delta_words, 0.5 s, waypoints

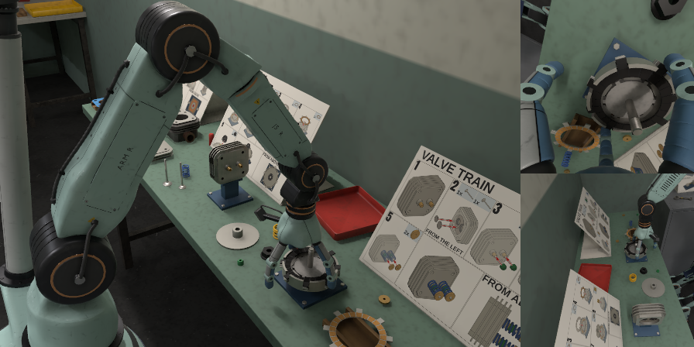R 83 714 822, 0 100 0, 85 0 53, 139, tips 0 -70 149, 74 40 145, -70 37 147. Base. Camera 769, 0 50 87, 100 -1 0

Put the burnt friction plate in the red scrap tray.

R up 19 close 15t500499500i491498503m511497503
